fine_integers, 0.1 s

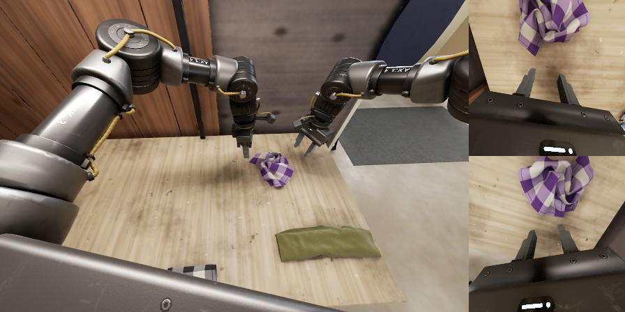R 614 -155 947, -3 11 -99, 72 69 5, 43. L 571 49 948, 2 -11 -99, -100 -5 -2, 44. Base. Camera 125 14 1448, 63 12 -77, 18 -98 0
61449,-15537,94739,-12077,-28209,-1340,4323,57084,4881,94763,22239,-21217,1430,4413,0,0,0

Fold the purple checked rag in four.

63893,-13275,93914,-10182,-28921,-1637,4323,58584,2427,93940,22252,-21044,1643,4413,2,0,5
